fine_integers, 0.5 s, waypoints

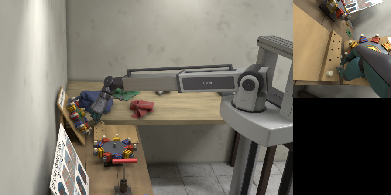R 614 -542 44, 19 -17 -97, 64 77 -1, 0, tips 16 40 122, 16 63 122, 7 34 78, -8 28 67, -17 31 58. Base. Camera 1131 1182 986, -39 -83 -40, -91 40 7
61435,-54243,4396,9898,27180,-1437,0,1559,4041,12163,1585,6277,12233,653,3375,7769,-778,2800,6686,-1667,3056,5816,0,0,0

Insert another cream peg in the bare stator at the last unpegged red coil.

61520,-53601,8159,9414,27321,-1376,0,1663,5532,11547,1753,5046,11943,651,3219,7111,-777,2921,6261,-1643,3060,5775,-7,15,-1
